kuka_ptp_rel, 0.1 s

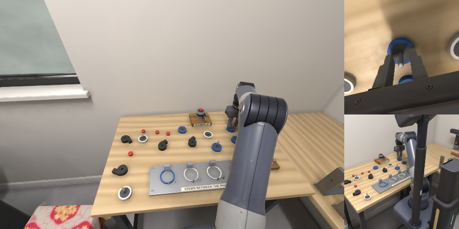R joints 25 51 50 0 79 -25, 591 -250 39, 0 0 -100, -1 -100 0, 28. Torso joints 366. Base. Camera 27 145 584, 78 -7 -62, -9 -100 0

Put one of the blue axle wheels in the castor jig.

GRIP(0.0)
